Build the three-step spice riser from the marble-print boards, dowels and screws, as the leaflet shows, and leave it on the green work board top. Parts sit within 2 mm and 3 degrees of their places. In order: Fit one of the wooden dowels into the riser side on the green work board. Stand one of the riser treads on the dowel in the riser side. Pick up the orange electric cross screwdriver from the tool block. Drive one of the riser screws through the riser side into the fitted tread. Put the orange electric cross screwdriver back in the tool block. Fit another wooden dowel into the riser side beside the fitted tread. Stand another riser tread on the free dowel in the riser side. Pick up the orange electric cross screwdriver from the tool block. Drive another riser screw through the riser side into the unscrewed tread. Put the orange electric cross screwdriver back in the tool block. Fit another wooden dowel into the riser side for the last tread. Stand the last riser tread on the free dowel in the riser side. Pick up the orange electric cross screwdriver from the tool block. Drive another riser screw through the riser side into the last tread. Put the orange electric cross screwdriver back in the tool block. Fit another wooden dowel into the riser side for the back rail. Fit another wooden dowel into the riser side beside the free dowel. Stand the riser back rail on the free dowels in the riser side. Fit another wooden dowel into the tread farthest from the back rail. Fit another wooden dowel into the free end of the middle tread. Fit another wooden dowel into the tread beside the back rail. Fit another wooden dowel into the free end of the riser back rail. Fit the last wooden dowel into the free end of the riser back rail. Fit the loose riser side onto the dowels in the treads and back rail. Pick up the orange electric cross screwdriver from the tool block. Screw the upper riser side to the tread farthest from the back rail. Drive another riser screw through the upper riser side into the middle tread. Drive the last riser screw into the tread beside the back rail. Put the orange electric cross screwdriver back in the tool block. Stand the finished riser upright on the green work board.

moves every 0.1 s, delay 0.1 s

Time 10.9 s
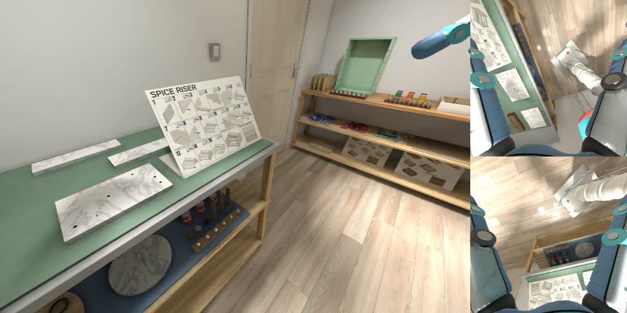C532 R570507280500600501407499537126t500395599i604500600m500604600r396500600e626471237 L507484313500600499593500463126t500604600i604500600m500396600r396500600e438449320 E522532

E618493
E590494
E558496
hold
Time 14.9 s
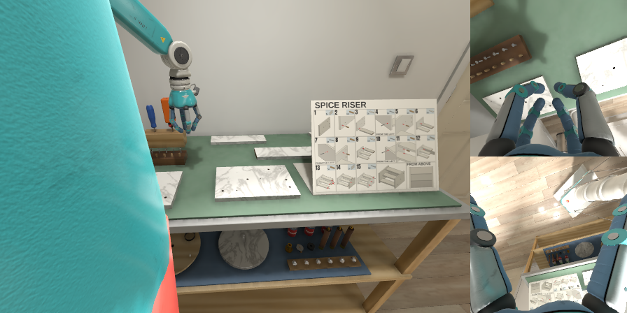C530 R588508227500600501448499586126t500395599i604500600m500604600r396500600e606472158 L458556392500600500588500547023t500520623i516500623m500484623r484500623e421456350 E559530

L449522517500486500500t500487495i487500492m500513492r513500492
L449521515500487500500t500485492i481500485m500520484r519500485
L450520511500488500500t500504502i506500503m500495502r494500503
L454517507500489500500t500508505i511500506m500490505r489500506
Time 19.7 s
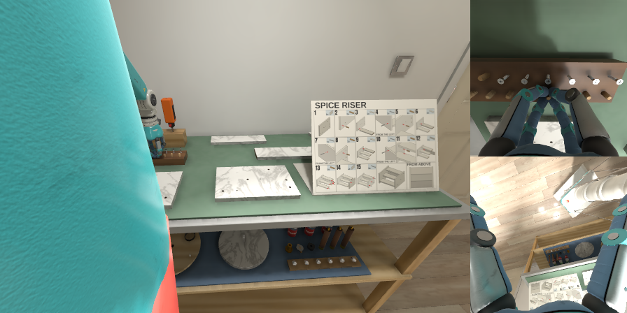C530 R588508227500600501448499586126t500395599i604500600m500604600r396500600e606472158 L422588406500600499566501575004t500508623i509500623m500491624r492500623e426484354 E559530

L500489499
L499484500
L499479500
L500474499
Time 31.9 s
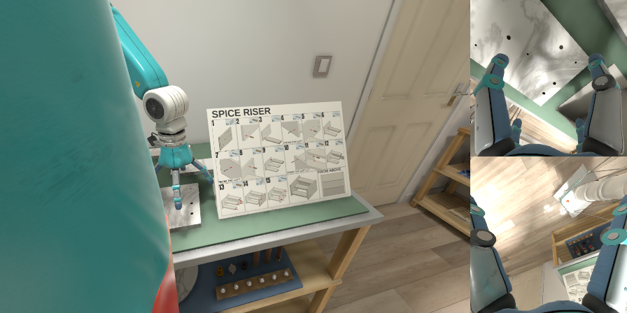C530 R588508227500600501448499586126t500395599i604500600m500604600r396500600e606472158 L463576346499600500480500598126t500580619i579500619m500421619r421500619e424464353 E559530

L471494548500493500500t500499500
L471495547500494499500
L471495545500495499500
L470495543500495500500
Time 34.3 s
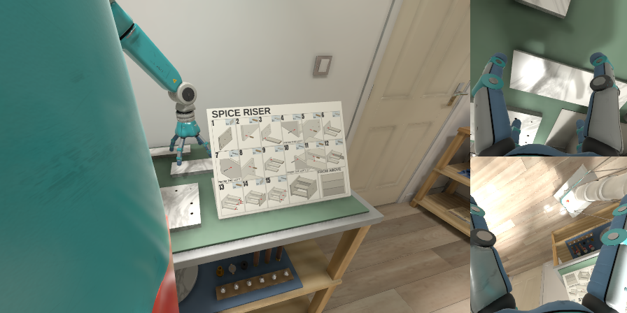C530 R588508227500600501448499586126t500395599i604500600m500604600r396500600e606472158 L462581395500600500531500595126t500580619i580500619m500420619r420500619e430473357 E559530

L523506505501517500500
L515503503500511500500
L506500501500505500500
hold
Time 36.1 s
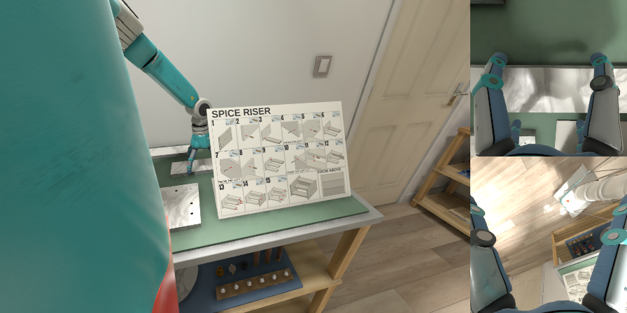C530 R588508227500600501448499586126t500395599i604500600m500604600r396500600e606472158 L470592397500600500552500585126t500580619i580500619m500420619r420500619e439486358 E559530

L500499500
L500501500
L500503500
L499504500
L499505500500501500500
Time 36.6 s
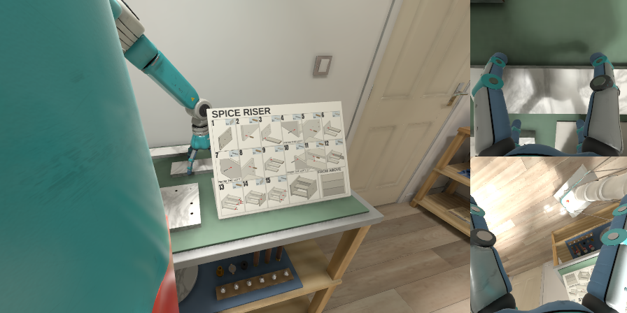C530 R588508227500600501448499586126t500395599i604500600m500604600r396500600e606472158 L471593397500600500552500585126t500580619i580500619m500420619r420500619e440487358 E559530

L499505499
L500505499
L500504500
L500504500
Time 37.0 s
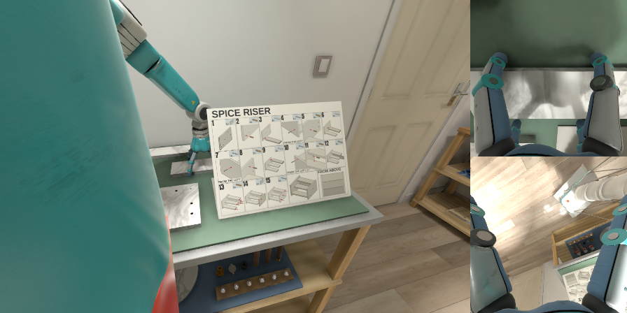C530 R588508227500600501448499586126t500395599i604500600m500604600r396500600e606472158 L471596397500600500553500585126t500580619i580500619m500420619r420500619e441489358 E559530

L499504500
L499505499
L500498499
hold
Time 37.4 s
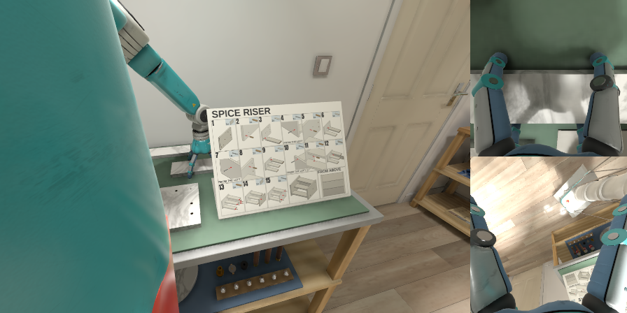C530 R588508227500600501448499586126t500395599i604500600m500604600r396500600e606472158 L471598397500600500553500585126t500580619i580500619m500419618r419500618e441491358 E559530

hold
hold
hold
L499499500
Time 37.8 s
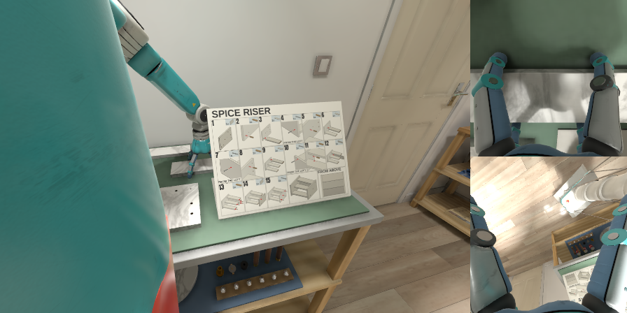C530 R588508227500600501448499586126t500395599i604500600m500604600r396500600e606472158 L471597397500600500553500585126t500580619i580500618m500419618r419500618e441490358 E559530

hold
L499496500
L499493499t500495503i497500502m500504502r503500502
L500494500m500504503r504500503
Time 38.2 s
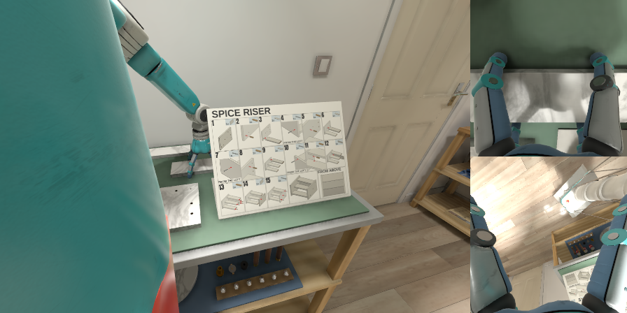C530 R588508227500600501448499586126t500395599i604500600m500604600r396500600e606472158 L470597397500600500553500585126t500580619i580500618m500419618r419500618e441490358 E559530

Lt500495503i496500503m500504503r504500503
Lt500497502i496500503m500504503r505500503
Lt500497502i495500503m500506503r506500503
Li494500502m500507502r507500502
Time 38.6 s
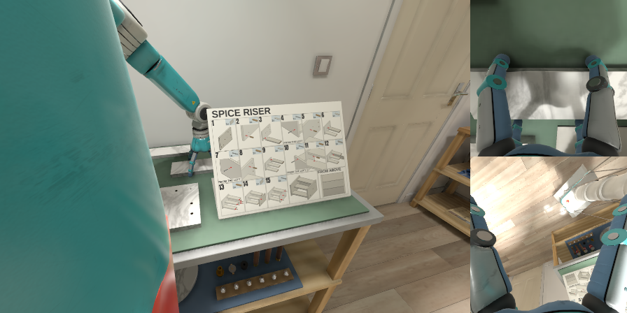C530 R588508227500600501448499586126t500395599i604500600m500604600r396500600e606472158 L471596397500600500553500585126t500575622i577500621m500423621r423500621e441489358 E559530

Lt500497500i493500501m500507501r506500501
Lt500497500m500505500r505500500
Lt500497500i495500500m500504500r505500500
Lt500498500i500500501m500500499r505500500
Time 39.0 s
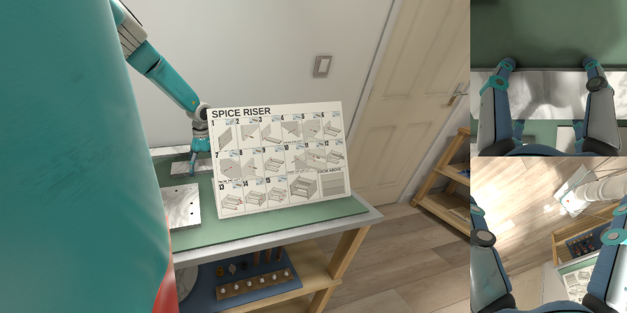C530 R588508227500600501448499586126t500395599i604500600m500604600r396500600e606472158 L471596397500600500553500585126t500571623i569500623m500431623r431500623e441489358 E559530

Lt500496500i501500500m500499500r501500500
L499498499t500492502i485500503m500514503r513500503
Lt500471504i454500500m500545501r543500500
Lt500452499i431500486m500569486r569500485
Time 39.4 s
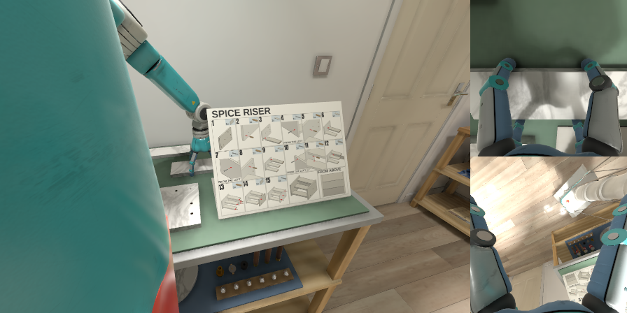C530 R588508227500600501448499586126t500395599i604500600m500604600r396500600e606472158 L471596397500600500553500585123t500568623i568500623m500432623r433500623e440489358 E559530

Lt500446495i426500479m500573479r573500478
L499495500
L499490500t500448495
L500484500
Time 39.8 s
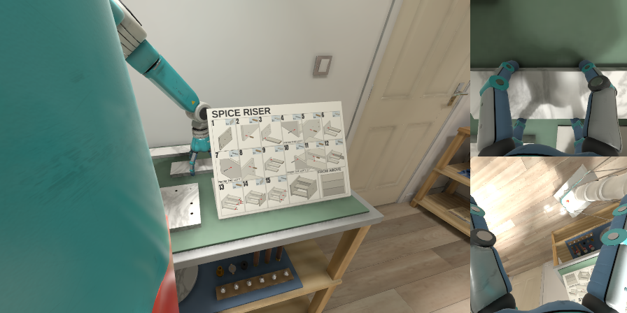C530 R588508227500600501448499586126t500395599i604500600m500604600r396500600e606472158 L470595397500600500553500585116t500566624i565500624m500437624r438500624e440488358 E559530

L500480499
L499478500
L500481500
L500488500
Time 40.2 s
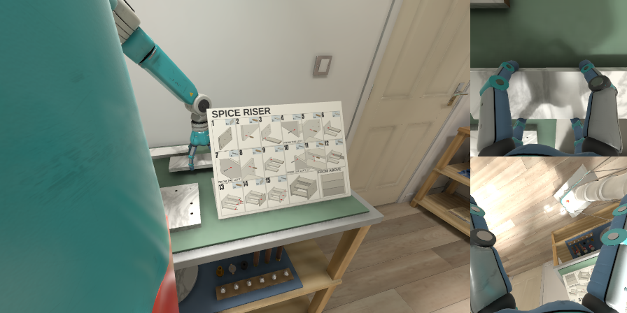C530 R588508227500600501448499586126t500395599i604500600m500604600r396500600e606472158 L470588397500600500553500585116t500566624i565500624m500437624r437500624e438483358 E559530

hold
hold
Li427501479r571501478
L500497499i427501479r571501478
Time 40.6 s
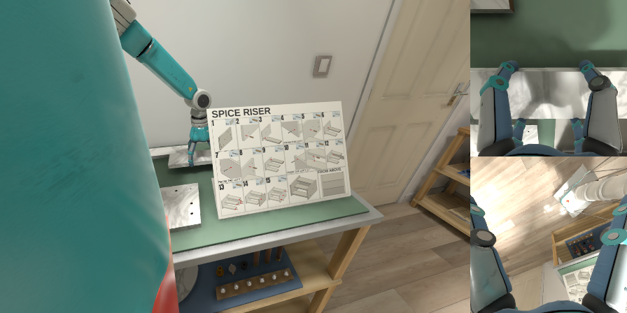C530 R588508227500600501448499586126t500395599i604500600m500604600r396500600e606472158 L470586397500600500553500585116t500566624i565500624m500437624r437500624e437481358 E559530

L500490499i426501479r571501478
L499480500i426502479r571502478
L499469500i426502479r571502478
L500462499i426502479r571502478
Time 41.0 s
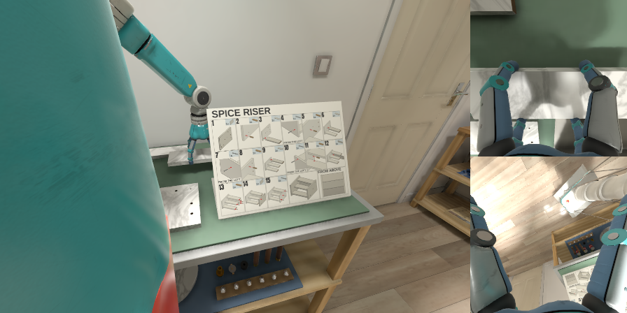C530 R588508227500600501448499586126t500395599i604500600m500604600r396500600e606472158 L470582397500600500553500585116t500566624i565500624m500437624r437500624e436478358 E559530

L500466499i426502479r571502478
L500476500i426502479r571502478
L500487500i426502479r571502478
L500494500i426502479r571502478
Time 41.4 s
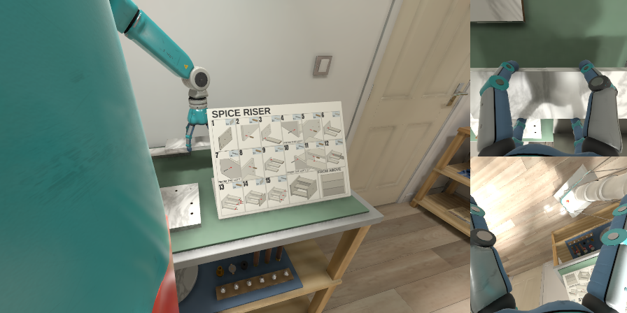C530 R588508227500600501448499586126t500395599i604500600m500604600r396500600e606472158 L471569397500600500553500585116t500566624i565500624m500437624r437500624e432470357 E559530

Li426502479r571502478
Li426502479m499570480r571502478
Li426503479r571503478
Li426503479r571503478 B497500506
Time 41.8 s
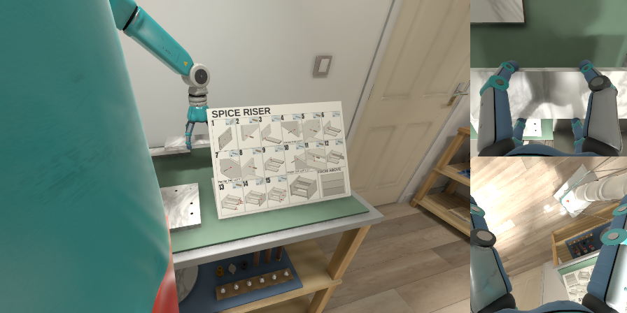C530 R588508227500600501448499586126t500395599i604500600m500604600r396500600e606472158 L471568397500600500553500585116t500566624i565500624m500437624r437500624e431469357 E559530

Li426503479m499570480r571503478 B493500516
Li426503479m499570480r571503478 B488500529
L495497498500499499500i426503479m499570480r571503478 B484500540
R497498499 Li426503479m499570480r571503478 B479501551
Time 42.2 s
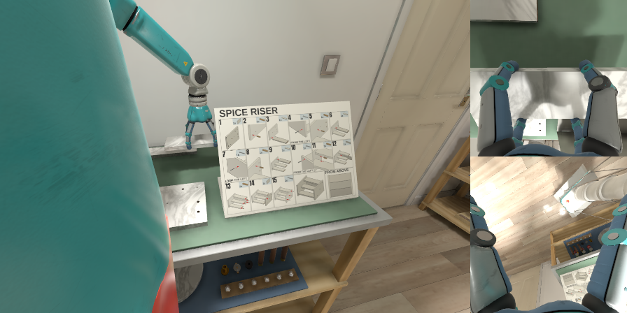C530 R588508226500600501448499586126t500395599i604500600m500604600r396500600e605472158 L471568397499600500553500585116t500566624i565500624m500437624r437500624e431469356 E559530

L498498499i426503479m499570480r571503478 B475502560
R500499501 Li426503479m499570480r571503478 B472503572
L498498500i426503479m499570480r571503478 B470503585
Li426504479m499570480r571503478 B468504596
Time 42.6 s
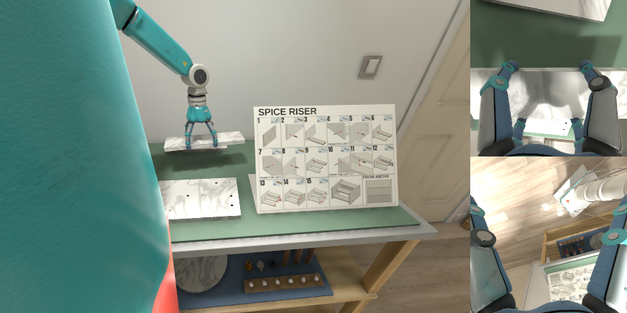C530 R588508227500600501448499586126t500395599i604500600m500604600r396500600e606472158 L470568397500600500552500585116t500566624i565500624m500437624r437500624e431469357 E559530

Li426504479m499570480r571504478 B467505602
R500499500 L499498499i426504478m499570480r571504478 B466506607
Li426504478m499570480r571504478 B468508606
Li426504478m499570480r571504478 B469510603
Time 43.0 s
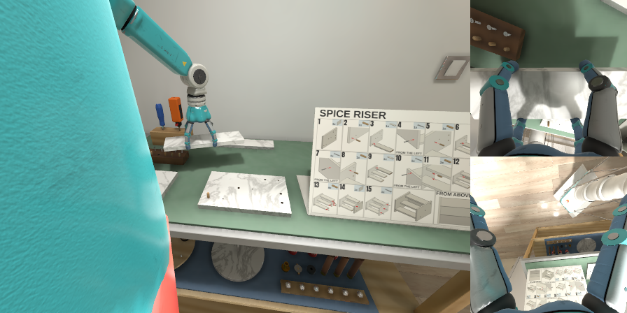C530 R588508227500600501448499586126t500395599i604500600m500604600r396500600e606472159 L470568397500600500552500585116t500566624i565500624m500437624r437500624e431469357 E559530

Li426504478m499570480r571504478 B471511600
Li426504478m499569480r571504477 B475512593
Li426504478m499569480r571504477 B478513585
Li426504479m499569481r571504478 B481515576
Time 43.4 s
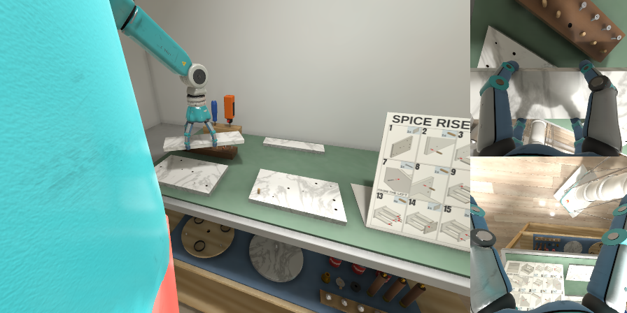C530 R588508227500600501448499586126t500395599i604500600m500604600r396500600e606472159 L470568397500600500552500585116t500566624i565500624m500437624r437500624e431469357 E559530

L502498500i426504479m499569481r571504478 B484516567
Li426504478m499569481r571504478 B489517554
R501499499 L502498501i426504478m499569481r571504478 B494518539
Li426504478m499569481r571504478
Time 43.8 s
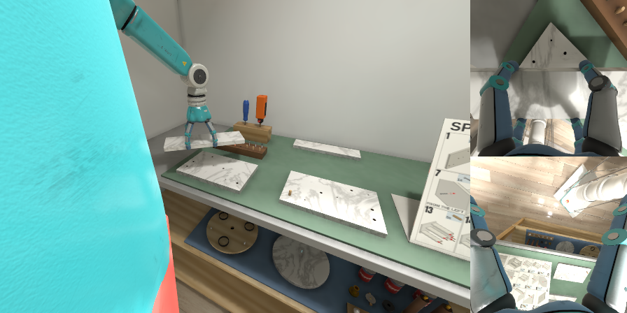C530 R588508227500600501449499586126t500395599i604500600m500604600r396500600e606472159 L470568397500600500552500585116t500566624i565500624m500437624r437500624e431469357 E559530

L503499500i426504478m499569481r571504478
R501500498 L503498499i426504478m499569481r571504478
Lt500447495i426504478m499569481r571504478
Li426504478m499569481r571504478
